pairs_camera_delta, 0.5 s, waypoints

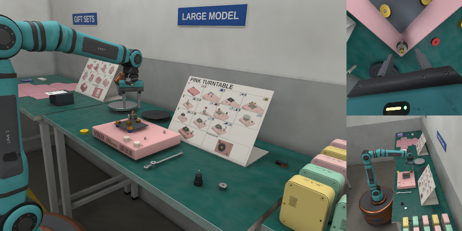R -201 -48 1252, -3 95 30, -97 4 -24, 57. Base. Camera 460, 3 -95 -30

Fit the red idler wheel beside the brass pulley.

position x=-126 y=+57 z=+12 rotation rx=-0.1 ry=-0.1 rz=+0.1 grip=+1 | base forward=+0 left=+0 turn_left=+0.0
